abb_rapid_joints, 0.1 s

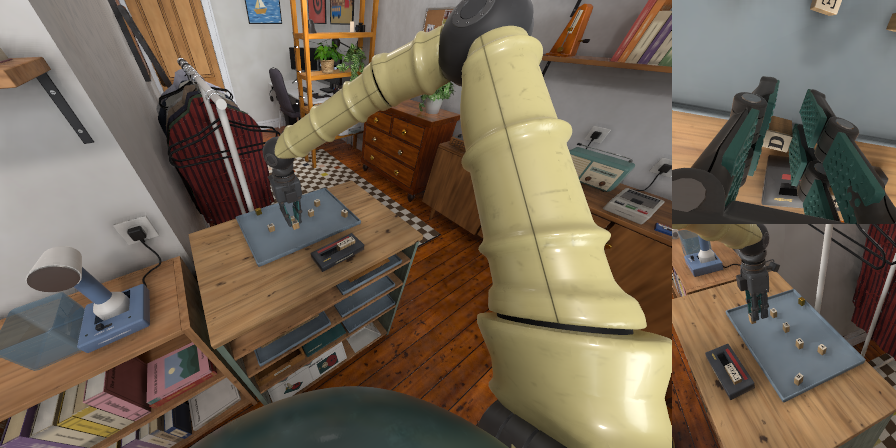R joints 128 15 40 97 -53 -57 41, 766 -39 108, 2 -4 -100, 21 -98 4, 21. Torso joints 616. Camera 132 -22 613, 73 -20 -66, -26 -97 0
MoveAbsJ [127.8,15.2,40.2,96.9,-52.7,-56.6,41.3], vmax, fine, tool0;
g_MoveTo 20.8;
Set_torso [615.8];

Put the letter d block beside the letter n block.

MoveAbsJ [128.2,19.5,42.0,102.2,-58.3,-57.0,24.5], vmax, fine, tool0;
g_MoveTo 0.0;
